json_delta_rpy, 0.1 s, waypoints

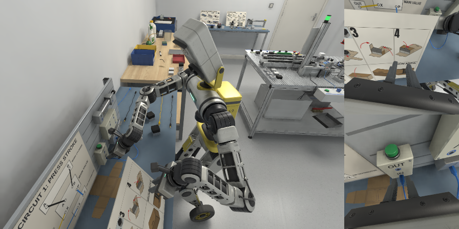R 557 98 102, 65 -16 -74, -24 -97 0, 23. L 360 375 216, 54 -29 -79, -48 -88 0, 24. Base. Camera 374 718 834, -17 -76 -62, -98 20 2

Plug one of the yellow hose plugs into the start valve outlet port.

{"right": {"position": {"x": -27.2, "y": -11.4, "z": 32.1}, "rotation": {"roll": 0.4, "pitch": 0.3, "yaw": 4.5}}, "left": {"position": {"x": -0.1, "y": -0.1, "z": 0.1}, "rotation": {"roll": -0.4, "pitch": -0.4, "yaw": 0.0}}, "base": {"forward": 0.1, "left": 0.0, "turn_left": 0.0}}
